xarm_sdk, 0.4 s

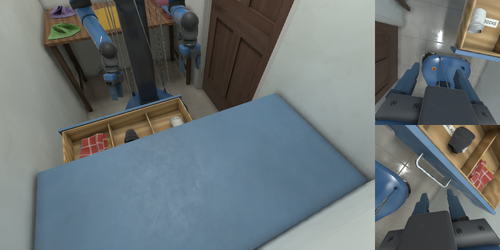R 295 -225 760, 41 -14 -90, 70 -58 41, 41. L 348 164 862, 10 0 -99, 0 -100 0, 76. Base. Camera 1080 -197 1444, -54 27 -79, 41 91 2
right.set_servo_cartesian([295.0, -225.5, 760.1, 155.7, -7.9, 53.7])
right.set_gripper_position(375)
left.set_servo_cartesian([348.2, 164.4, 862.0, 179.8, -6.0, 0.0])
left.set_gripper_position(690)
base.move(0.0, 0.0, 0.0)

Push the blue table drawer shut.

right.set_servo_cartesian([296.7, -220.2, 745.4, 149.4, -6.3, 66.8])
right.set_gripper_position(338)
base.move(0.1, 0.0, 0.0)
